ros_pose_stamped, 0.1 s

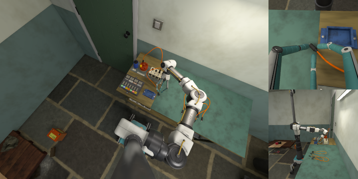R 499 -34 62, -57 -11 -81, 33 88 -35, 26, tips 0 -19 200, 17 10 200, -17 10 200. Base. Camera 44 23 1070, 32 17 -93, 47 -88 0
pose: {position: {x: 0.4986, y: -0.0337, z: 0.0619}, orientation: {x: -0.217, y: -0.927, z: 0.124, w: 0.281}}
gripper: {position: 0.0262}
thumb: {thumb_x: 0.0000, thumb_y: -0.0193, thumb_z: 0.1996}
index: {index_x: 0.0166, index_y: 0.0096, index_z: 0.1997}
middle: {middle_x: -0.0171, middle_y: 0.0104, middle_z: 0.1998}
base: {forward: 0.0000, left: 0.0000, turn_left: 0.000}

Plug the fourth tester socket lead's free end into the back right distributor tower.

pose: {position: {x: 0.4963, y: -0.0364, z: 0.0508}, orientation: {x: -0.217, y: -0.927, z: 0.124, w: 0.281}}
gripper: {position: 0.0259}
index: {index_x: 0.0164, index_y: 0.0099, index_z: 0.1993}
middle: {middle_x: -0.0169, middle_y: 0.0102, middle_z: 0.1997}
base: {forward: -0.0001, left: 0.0002, turn_left: 0.000}
